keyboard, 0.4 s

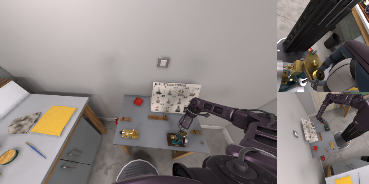R 302 635 232, 0 100 1, -62 1 -78, 8, tips 13 25 104, 13 53 105, 5 36 62, -8 34 55, -18 33 50. Base. Camera 829, 0 75 66, 100 0 0

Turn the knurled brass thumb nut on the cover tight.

> e27 x8 thumb 1 12 -4 index 2 -12 -5 middle 0 0 -3 ring 0 0 -3 little 1 0 -3
